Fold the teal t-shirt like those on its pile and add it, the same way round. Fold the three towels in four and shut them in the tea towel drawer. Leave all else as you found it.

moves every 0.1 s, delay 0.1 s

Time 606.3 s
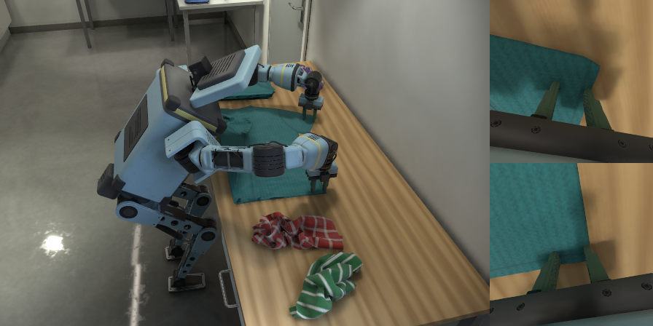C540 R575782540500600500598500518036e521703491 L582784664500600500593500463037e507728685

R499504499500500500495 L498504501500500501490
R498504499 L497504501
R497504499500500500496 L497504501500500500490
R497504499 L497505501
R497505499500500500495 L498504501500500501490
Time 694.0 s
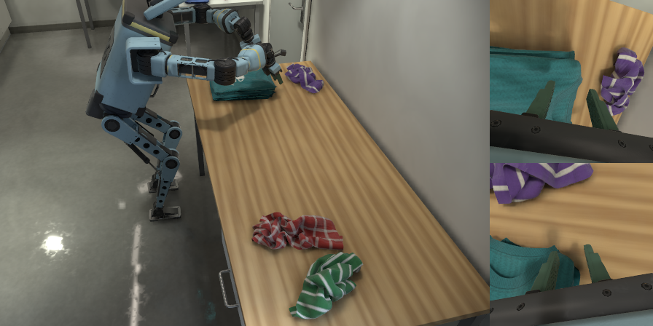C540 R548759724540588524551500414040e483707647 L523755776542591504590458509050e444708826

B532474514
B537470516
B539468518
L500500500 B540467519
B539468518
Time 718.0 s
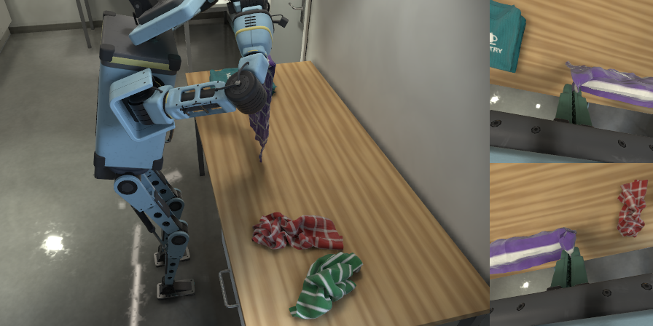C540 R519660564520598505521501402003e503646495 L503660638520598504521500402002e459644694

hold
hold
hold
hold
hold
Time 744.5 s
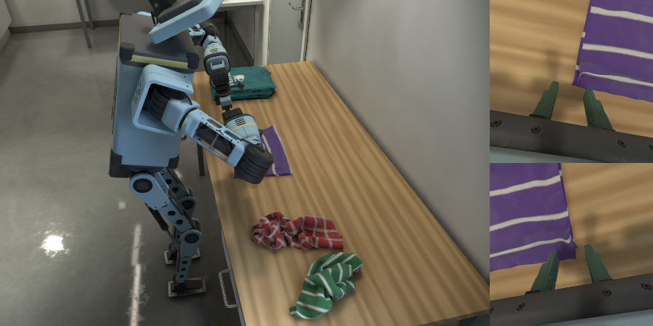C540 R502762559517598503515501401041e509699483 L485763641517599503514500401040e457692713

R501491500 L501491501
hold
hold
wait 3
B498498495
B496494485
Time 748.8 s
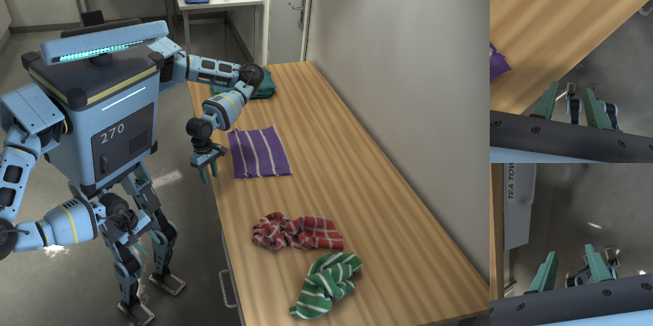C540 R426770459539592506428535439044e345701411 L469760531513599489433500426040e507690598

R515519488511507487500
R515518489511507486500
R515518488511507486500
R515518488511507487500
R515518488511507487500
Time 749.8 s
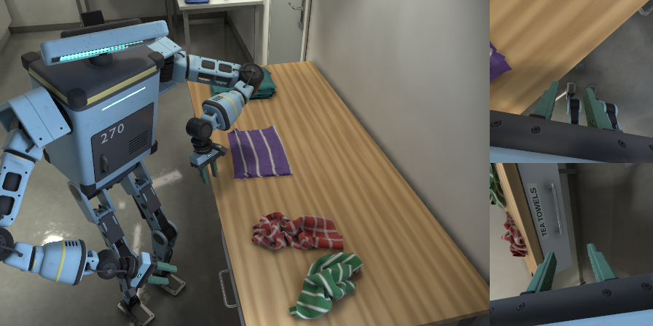C540 R443790445581554520449584481050e334718422 L469759531513599489433500426040e507690598

R508510492506504492500
hold
hold
hold
R516505501
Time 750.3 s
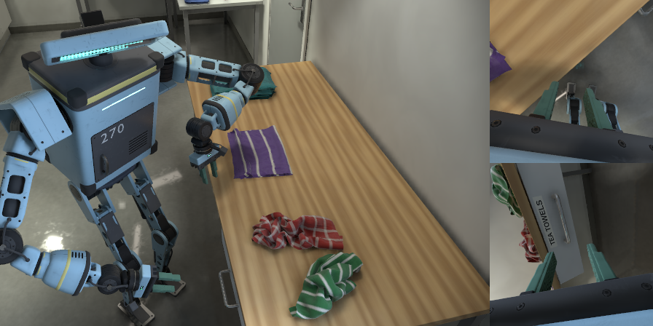C540 R446794442589542519459591491050e336725427 L469759531513599489433500426040e507690598

R533509502500500499497
R540511503500500498500
R538511502500500498500
R538511503500500498500
R538511503500501498500
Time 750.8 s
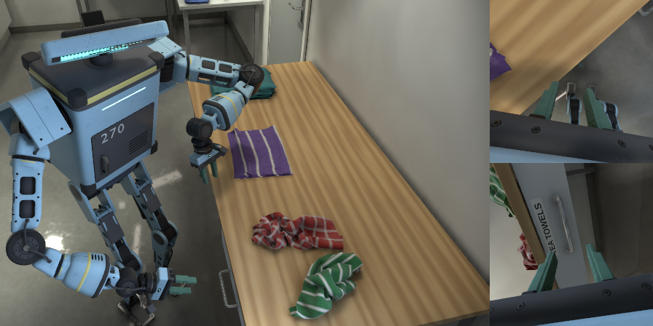C540 R461799442590540520461592491047e351730430 L469760531513599489433500426040e507690598

R537513505e539510520
R537514506500500500497e542508523
R536514507500500500497e545505525
R533513508
R520508505
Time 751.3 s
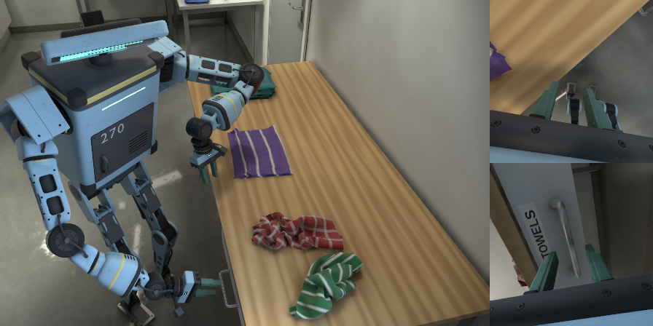C540 R482806444591537520463593492044e374734440 L469759531513599489433500426040e507690598

R507503501
hold
hold
hold
hold
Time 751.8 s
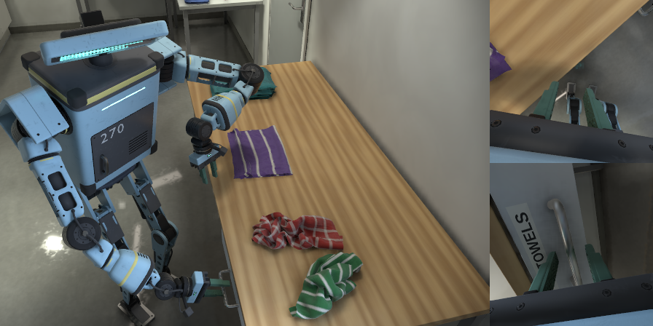C540 R487808445591538519463593492044e382734445 L469759531513599489433500426040e507690598

R500500500500500500460
R500500500500500500460
R500500500500500500461
hold
hold
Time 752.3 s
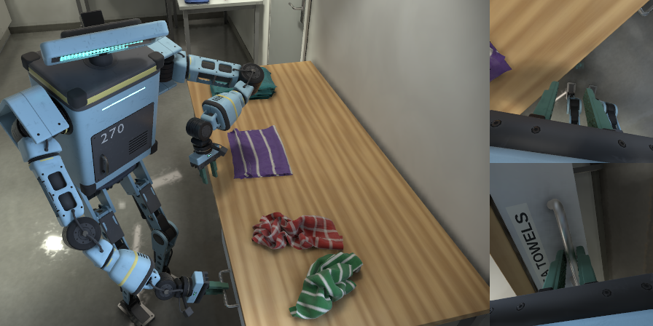C540 R487808445591538519463593492012e382734445 L469760531513599489433500426040e507690598

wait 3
R499500500
R498500499
R496500499
R494500498
R491500498
R487500497
R483500496
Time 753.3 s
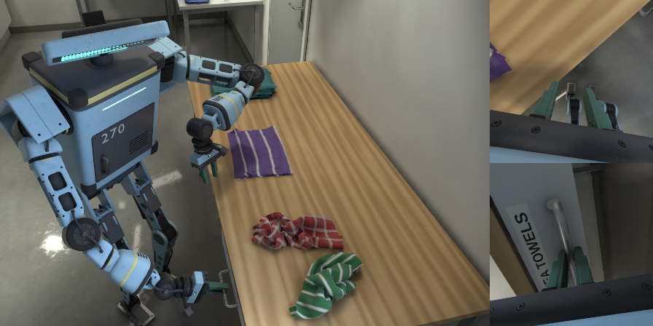C540 R487808445591538519463593492012e381735444 L470760531513599489433500426040e507690598

R479500495
R477500494
R474500494
R472500493
R470500492
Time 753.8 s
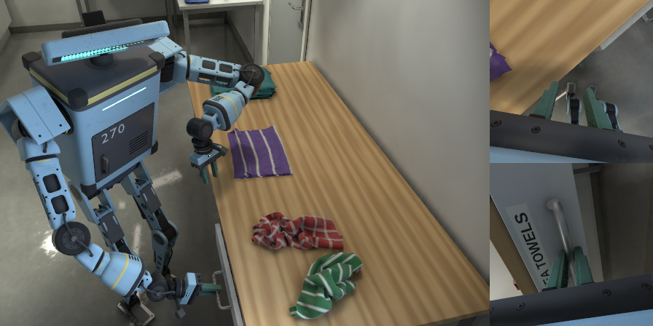C540 R480808444591538519463593492012e373735441 L470760531513599489433500426040e507690598

R467500492
R464500491
R463500491
R462500491
R462500491
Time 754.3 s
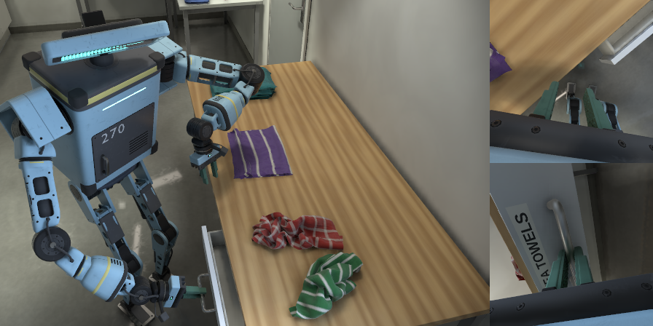C540 R467808441591538519463593492012e360735436 L470760531513599489433500426040e507690598

R462500491
R462500491
R462500491
R462500491
R462500491
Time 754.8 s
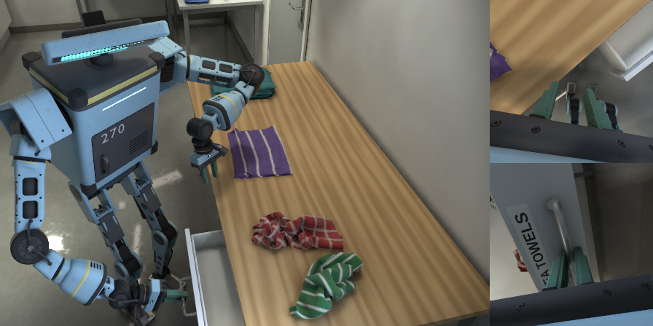C540 R452808438591537519463593492012e347733433 L470760531513599489433500426040e507690598

R463500491
R464499492
R466499492
R469499493
R471499494
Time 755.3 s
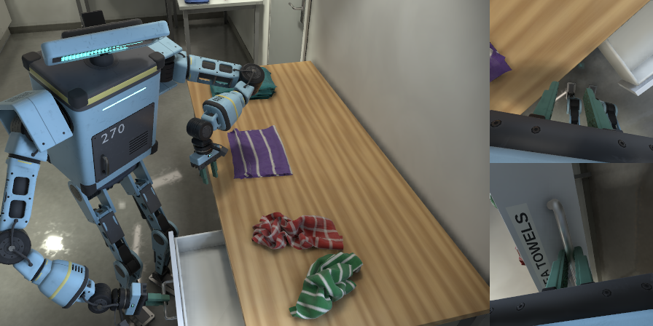C540 R437808435591537519464593492012e336730431 L470760531513599489433500426040e507690598

R473499494
R477499495
R480499496
R484499497
hold
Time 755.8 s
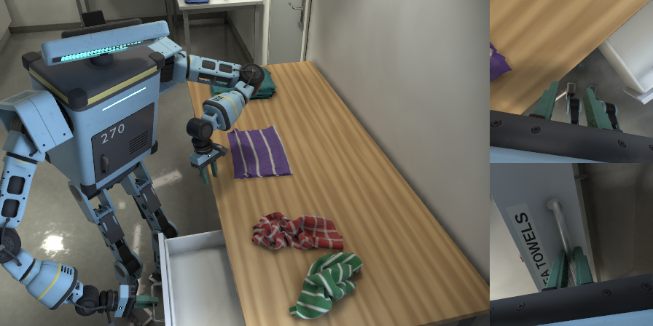C540 R429808433591537519464593492012e331727430 L470760531513599489433500426040e507690598

R490499498
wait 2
R489499498
R487499497
R485499497
R484499497
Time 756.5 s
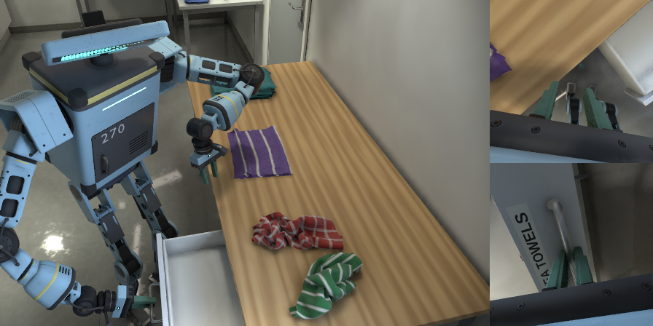C540 R427808432591537519464593492012e330727430 L470760531513599489433500426040e507690598

R484499497
R485499497
R485499497
R485499497
R484499497
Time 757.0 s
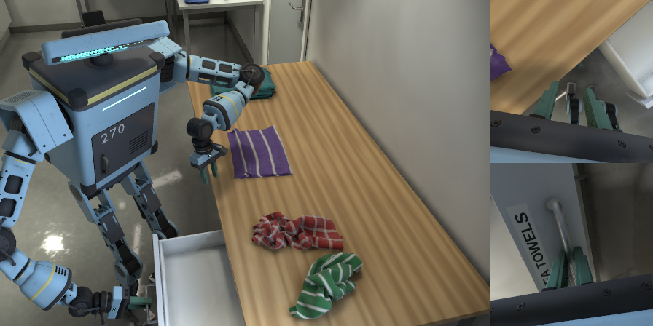C540 R424808432591537519464593492012e328726430 L470760531513599489433500426040e507690598

R484499497
R484499497
R485499497
R485499497
R485499497
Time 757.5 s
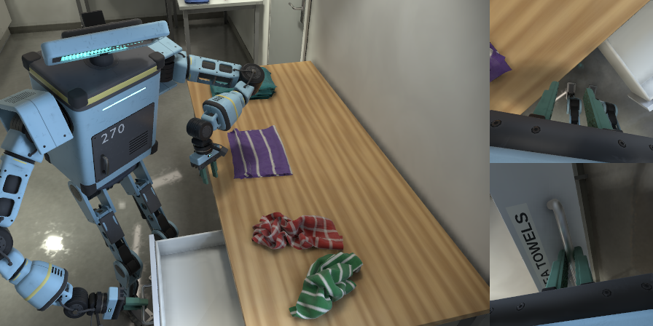C540 R421808431591537519464593492012e327725430 L470760531513599489433500426040e507690598

R485499497
R485499497
R484499497
R484499497
R484499497
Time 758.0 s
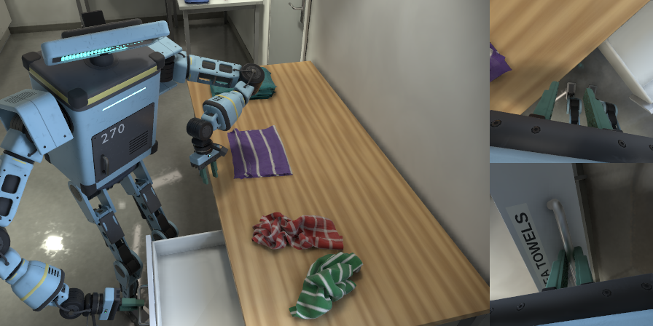C540 R418808430591537519464593492012e325724430 L470760531513599489433500426040e507690598

R485499497
R485499497
R484499497
R484499497
R485499497
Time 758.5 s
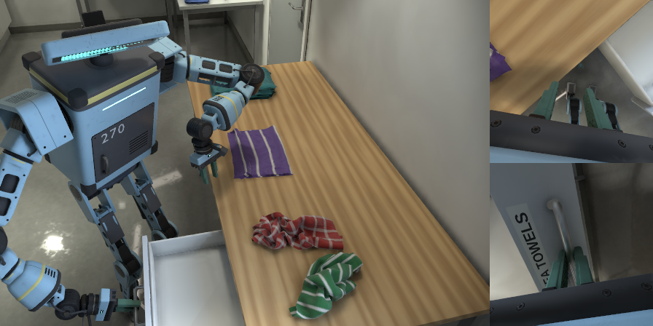C540 R415808430591537519464593492012e324723430 L470760531513599489433500426040e507690598

R485499497
R484499497
R484499497
R484499497
R484499497
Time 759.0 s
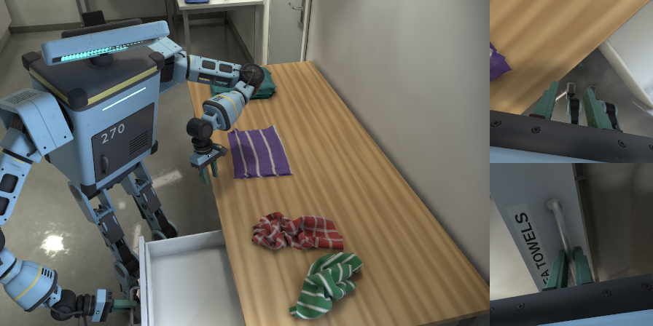C540 R412808429591537519464593492012e322723430 L470760531513599489433500426040e507690598

R484499497
R484499497
R484499497
R484499497
R485499497
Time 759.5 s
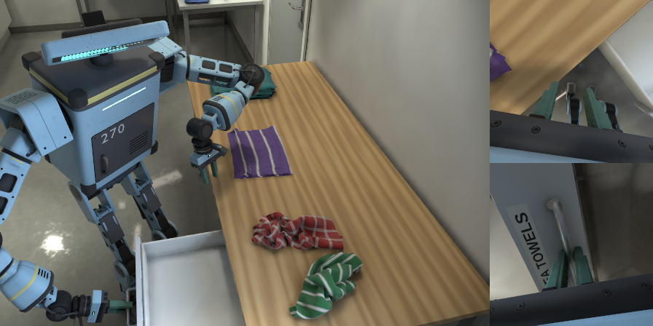C540 R409808428591537519464593492012e321722430 L470760531513599489433500426040e507690598

R484499497
R484499497
R484499497
R484499497
R484499497
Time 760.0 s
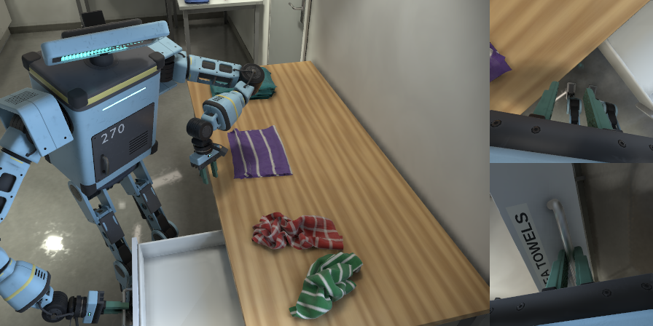C540 R406808428591537519464593492012e319721429 L470760531513599489433500426040e507690598

R482499497
R480499496
R499500501500500500500
R500500501500500501500
hold
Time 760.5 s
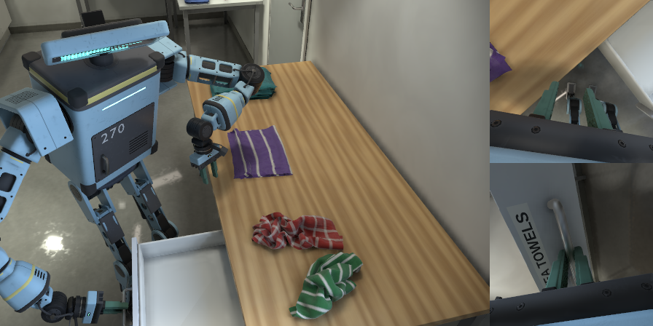C540 R406808428591537519464593492012e319721430 L469760531513599489433500426040e507690598

hold
hold
hold
R487495498500500501532
R475490495
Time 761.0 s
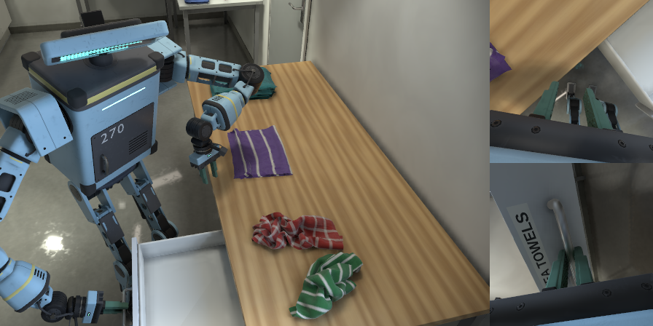C540 R406808428591537519464593492012e319721430 L469760531513599489433500426040e507690598

R466487492
R472489494
R484493496
R495497499
hold
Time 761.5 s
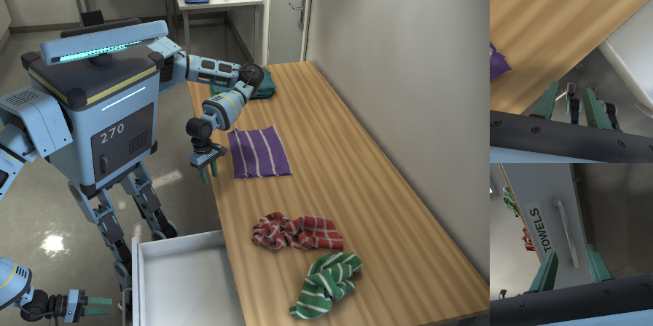C540 R393803426591538519463593492044e312713428 L469760531513599489433500426040e507690598

hold
hold
hold
R499479502 L503498490
R498457505500500500497 L507496480
R498448507 L508495476
